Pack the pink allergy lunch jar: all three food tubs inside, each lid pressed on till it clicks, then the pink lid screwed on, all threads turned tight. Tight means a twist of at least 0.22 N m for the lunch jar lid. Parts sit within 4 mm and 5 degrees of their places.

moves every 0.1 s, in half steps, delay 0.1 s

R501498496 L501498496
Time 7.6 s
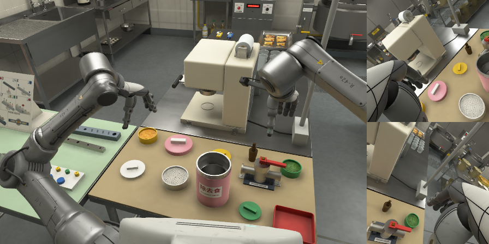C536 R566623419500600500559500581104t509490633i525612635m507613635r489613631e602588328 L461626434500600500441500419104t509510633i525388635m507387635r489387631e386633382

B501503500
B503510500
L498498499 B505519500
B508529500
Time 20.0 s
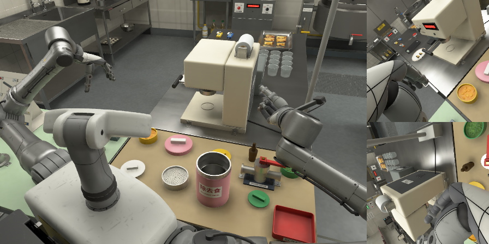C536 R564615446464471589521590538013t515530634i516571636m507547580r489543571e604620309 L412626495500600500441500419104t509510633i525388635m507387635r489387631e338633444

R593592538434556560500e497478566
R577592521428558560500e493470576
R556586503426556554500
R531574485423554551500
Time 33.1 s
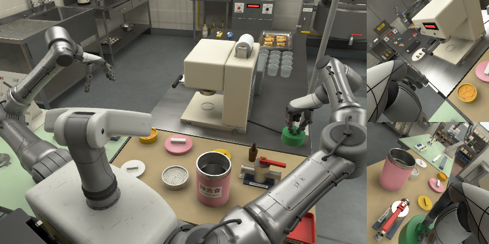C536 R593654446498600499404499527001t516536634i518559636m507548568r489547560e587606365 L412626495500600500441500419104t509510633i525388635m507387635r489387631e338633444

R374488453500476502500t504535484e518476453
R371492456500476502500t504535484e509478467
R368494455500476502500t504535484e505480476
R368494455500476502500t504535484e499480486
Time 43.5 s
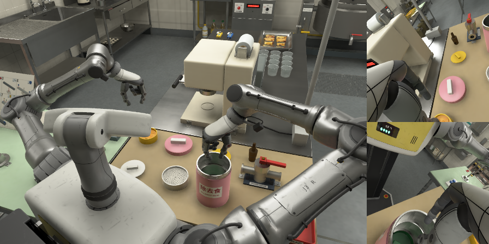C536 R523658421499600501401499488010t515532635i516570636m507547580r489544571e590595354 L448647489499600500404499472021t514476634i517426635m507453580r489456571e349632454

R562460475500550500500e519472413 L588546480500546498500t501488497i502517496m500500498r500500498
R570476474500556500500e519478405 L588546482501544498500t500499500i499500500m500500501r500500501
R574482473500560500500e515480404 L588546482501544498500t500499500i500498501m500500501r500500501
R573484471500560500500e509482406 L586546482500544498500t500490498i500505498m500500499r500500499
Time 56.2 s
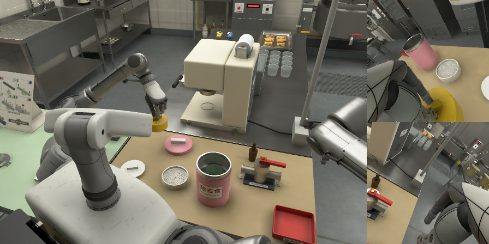C536 R597638396500600500544500590010t515532635i516570636m507547580r489544571e590587283 L467665489498600500435499576001t516463634i518440636m507452568r489453560e384647473

L582476395498518499500t505464483
L583474397498516499500t505464483
L581474397498516499500t505464483
L580472395500518498500t505464483
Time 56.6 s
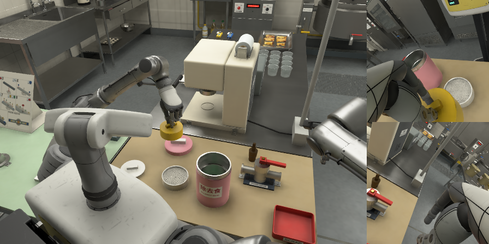C536 R597638396500600500544500590010t515532635i516570636m507547580r489544571e590587283 L484660468498600499445499583001t516463634i518440636m507452568r489453560e398647476

L580474395500518498500t505464483
L582474395500518498500t505464483
L581474397498516499500t505464483
L579474398498516499500t505464483
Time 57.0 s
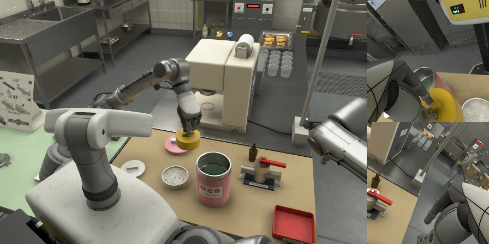C536 R597638396500600500544500590010t515532635i516570636m507547580r489544571e590587283 L501655447498600500456499590001t516463634i518440636m507452568r489453560e418646478

L572478405500516498500t505464483
L563484418500514498500t505464483
L547492438500510498500t505464483
L529504458498506499500t505464483
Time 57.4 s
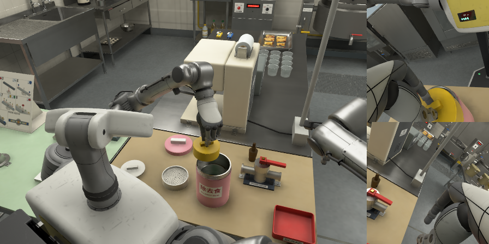C536 R597638396500600500544500590010t515532635i516570636m507547580r489544571e590587283 L516651428497600500466499594001t516463634i518440636m507452568r489453560e440642475

L513508478t505464483
L504504493500502498500t505464483
Lt505464483
L498498499500500498500t505464483
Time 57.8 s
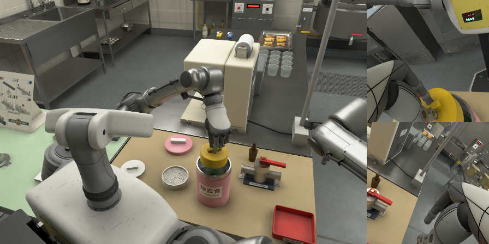C536 R597638396500600501544500590010t515532635i516570636m507547580r489544571e590587283 L521652423498600500469500595001t516463634i518440636m507452568r489453560e445643473

Lt505464483
Lt505464483
Lt505464483
L496496501t505464483
L494498501t505464483
L494498501t505464483
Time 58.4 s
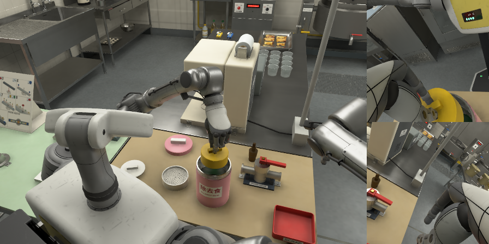C536 R597638396500600501544500590010t515532635i516570636m507547580r489544571e590587283 L521652423498600499469500595001t516463634i518440636m507452568r489453560e445643473

L494498501t505464483
Lt505464483
Lt505464483
Lt505464483
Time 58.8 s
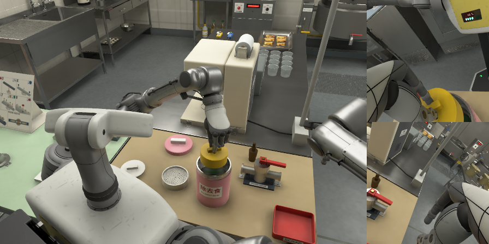C536 R597638396500600501544500590010t515532635i516570636m507547580r489544571e590587283 L520652423498600499469500595001t516463634i518440636m507452568r489453560e445643473

L496502499500500498500t505464483
L496506499499500496500t505464483
L496514499497500495500t505464483
L494522499497500495500t505464483
L496534499t505464483
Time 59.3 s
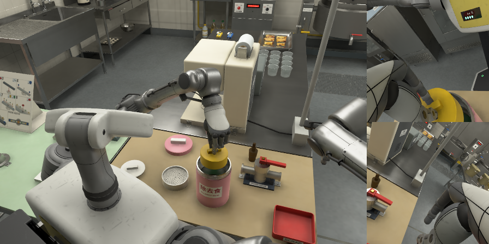C536 R597638396500600501544500590010t515532635i516570636m507547580r489544571e590587283 L520654423500600498469502595001t516463634i518440636m507452568r489453560e444645473

L496542499t505464483
L498548499t505464483
L496552499t505464483
L496546499t505464483
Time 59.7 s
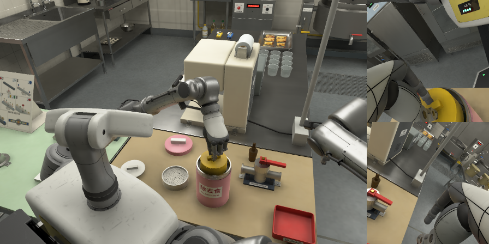C536 R597638396500600501544500590010t515532635i516570636m507547580r489544571e590587283 L520662423502600498469503595001t516463634i518440636m507452568r489453560e441652472

L498538500t505464483
L498532499t505464483
L498532499t505464483
L496538499t505464483
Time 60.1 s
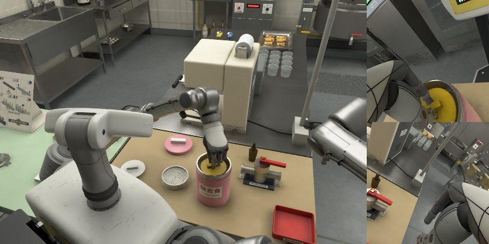C536 R597638396500600501544500590010t515532635i516570636m507547580r489544571e590587283 L520672423501600497469503595001t516463634i518440636m507452568r489453560e439658471

L496544501t505464483
L496542499t505464483
L498534499t505464483
L498524499t505464483
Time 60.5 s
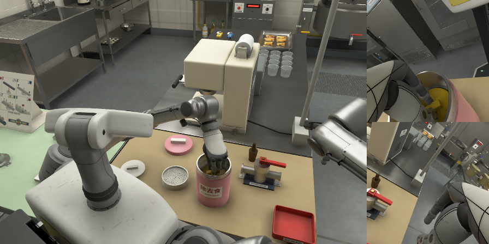C536 R597638396500600501544500590010t515532635i516570636m507547580r489544571e590587283 L520680423501600497469503595001t516463634i518440636m507452568r489453560e437663470

L498516499t505464483
Lt505464483
Lt505464483
Lt505464483
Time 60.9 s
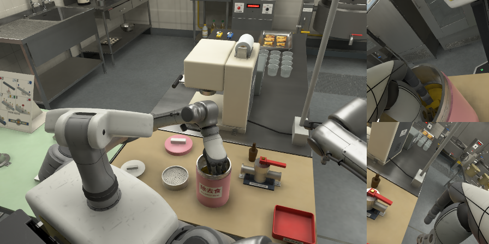C536 R597638396500600501544500590010t515532635i516570636m507547580r489544571e590587283 L520684423502600498469503595001t516463634i518440636m507452568r489453560e436665469

Lt505464483
Lt504472489i505528487
Lt501490497i501510496
Lt500501500i500499500
hold
L498496500t500501500
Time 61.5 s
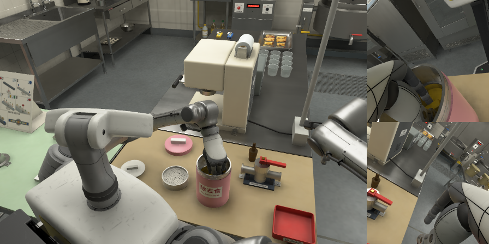C536 R597638396500600501544500590010t515532635i516570636m507547580r489544571e590587283 L520684423502600498469503595003t516464634i517439636m507452568r489453560e436665469

Li500500499
Lt500502499i500498499
L496498499t499505499i499492499m500501503r500501503
Lt499508500i499489500m500500505r500503507
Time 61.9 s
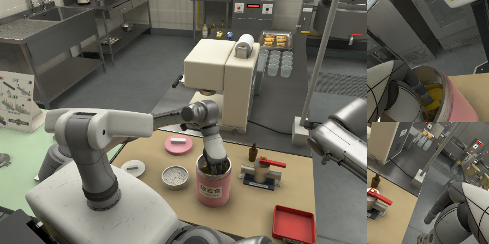C536 R597638396500600501544500590010t515532635i516570636m507547580r489544571e590587283 L520684423502600498469503595006t516466634i518437635m507452568r489453560e436665469

Lt499505500i499493500m500503506r500503507
L498494499t500501500m500501507r500502507
L498482499t500498500m500499505
L498466499m500499504r500500503
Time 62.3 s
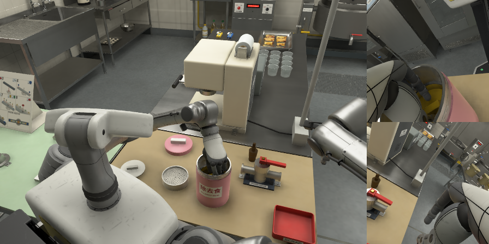C536 R597638396500600501544500590010t515532635i516570636m507547580r489544571e590587283 L520684423502600498469503595015t515472634i517428635m507454575r489456568e436665469

L498446500
L498430500m500500502
L498422500m500500502
L494424499
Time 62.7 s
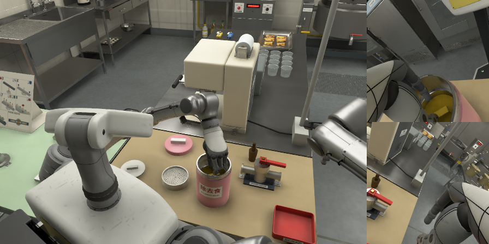C536 R597638396500600501544500590010t515532635i516570636m507547580r489544571e590587283 L520674423502600498469503595014t515471634i517428635m507453579r489456571e439659471

L486432503
L472450511500502500500
L450478522500504500500
L427500531500506500500
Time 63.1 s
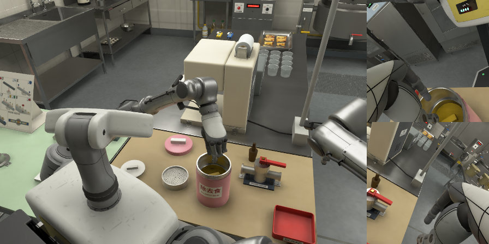C536 R597638396500600501544500590010t515532635i516570636m507547580r489544571e590587283 L518661424502600498470503595014t515471634i517428635m507453580r489456571e439651473

L405514541500506502500
L390520546500508502500
L384524549500508502500
L382524550500510502500
